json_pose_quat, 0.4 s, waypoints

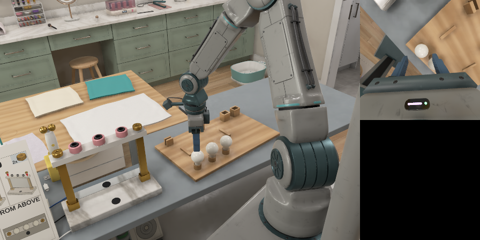R 460 -92 131, 0 0 -100, 70 -71 0, 60. Camera -158 560 759, 62 -59 -51, -71 -70 -5
{"arm": {"position": [0.460, -0.092, 0.131], "rotation": [0.002, 0.925, 0.380, -0.002], "gripper": 0.060}}

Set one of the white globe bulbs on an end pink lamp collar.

{"arm": {"position": [0.461, -0.098, 0.058], "rotation": [-0.002, 0.925, 0.380, 0.001]}}
